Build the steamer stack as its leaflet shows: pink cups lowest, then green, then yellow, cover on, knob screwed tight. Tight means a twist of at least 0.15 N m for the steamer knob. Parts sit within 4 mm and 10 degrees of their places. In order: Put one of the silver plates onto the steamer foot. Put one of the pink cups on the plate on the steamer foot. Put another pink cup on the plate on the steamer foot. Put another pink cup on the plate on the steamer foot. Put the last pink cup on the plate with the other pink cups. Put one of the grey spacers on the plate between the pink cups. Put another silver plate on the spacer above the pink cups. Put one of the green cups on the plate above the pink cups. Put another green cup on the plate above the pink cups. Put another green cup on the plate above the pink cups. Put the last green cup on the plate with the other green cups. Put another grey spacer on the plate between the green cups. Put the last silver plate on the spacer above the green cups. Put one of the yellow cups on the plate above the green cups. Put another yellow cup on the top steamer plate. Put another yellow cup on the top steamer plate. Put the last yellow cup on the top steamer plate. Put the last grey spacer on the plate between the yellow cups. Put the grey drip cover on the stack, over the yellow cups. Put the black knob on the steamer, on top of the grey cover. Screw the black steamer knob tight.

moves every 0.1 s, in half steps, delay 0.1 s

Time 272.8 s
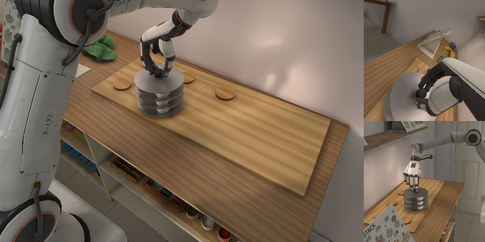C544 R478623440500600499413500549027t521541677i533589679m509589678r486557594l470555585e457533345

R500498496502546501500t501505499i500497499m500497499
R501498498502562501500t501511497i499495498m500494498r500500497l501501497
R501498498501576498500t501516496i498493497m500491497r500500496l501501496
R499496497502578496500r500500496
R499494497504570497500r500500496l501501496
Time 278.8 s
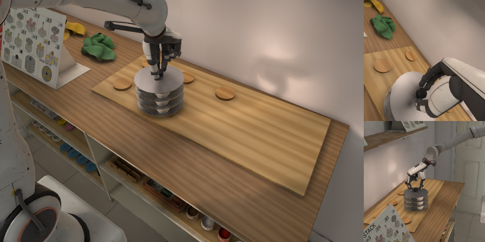C544 R478623440501600499510501600036t521538676i534595679m509595678r486557593l469556584e439518321

R501498498501462503500
R501498498501460503500
R503498499501450503500
R502500496501440503500
R501500498499438502500
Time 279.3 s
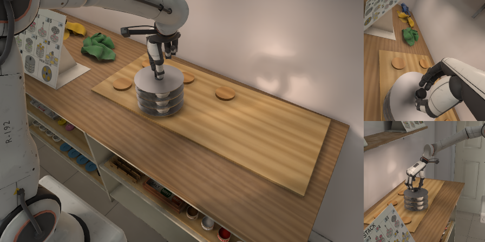C544 R478623440501600500465500594036t521538676i534595679m509595678r486557593l469556584e445521328

R503500499499426502500
R503500499498414504500
R504500497498416504500
R501500498496428503500
R499500497496452503500
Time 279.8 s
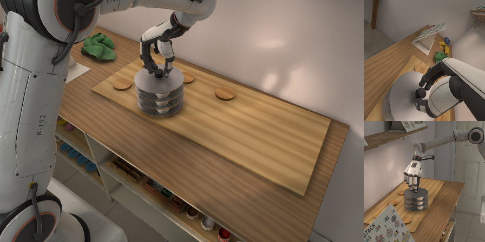C544 R479623440501600501411500546036t521538676i534595679m509595678r486557593l469556584e457532344

hold
hold
hold
Ri500498499
R499498497500502500500t500504500i500493499m500495500
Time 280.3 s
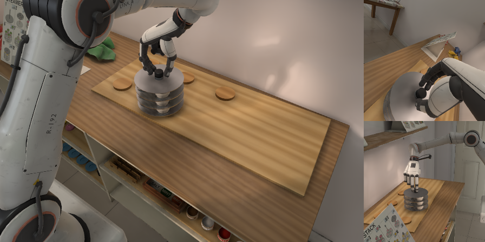C544 R479623440500600500408500539036t521538676i534594678m509595678r486557593l469556584e458535347

R499498497500506500500i500494500
R499498497500510500500t500504500m500495500
R502498496500512500500t500504500i500496500m500495500
R499496497500514500500i500494500m500495500
R499498497500520500500t500501500i500498500m500499500
